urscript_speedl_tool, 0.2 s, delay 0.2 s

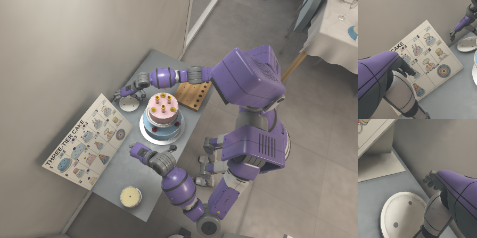R -219 1128 658, -1 100 0, -100 -1 -6, 96, tips 15 -33 110, 21 126 110, 4 127 112, -12 127 108. L -99 927 265, -15 98 9, 83 18 -53, 70, tips 15 12 123, 15 -101 125, 6 -44 74, -10 -40 66. Base. Camera 1901, 8 90 43, 100 -8 0

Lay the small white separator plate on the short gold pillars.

speedl(in_tool([0.001, -0.002, 0.075, 0.00, 0.00, 0.00]), a=5) # right
rq_move(0) # right
set_thumb([0.000, 0.004, -0.001]) # right
set_index([-0.001, -0.003, 0.001]) # right
set_middle([0.000, -0.006, 0.004]) # right
set_ring([0.000, 0.000, 0.000]) # right
speedl(in_tool([0.000, 0.000, 0.000, 0.00, 0.00, 0.00]), a=5) # left
rq_move(69) # left
set_thumb([0.000, 0.000, 0.000]) # left
set_index([0.000, 0.000, 0.000]) # left
set_middle([0.000, 0.000, 0.000]) # left
set_ring([0.000, 0.000, 0.000]) # left
set_base([0.000, 0.000, 0.00])
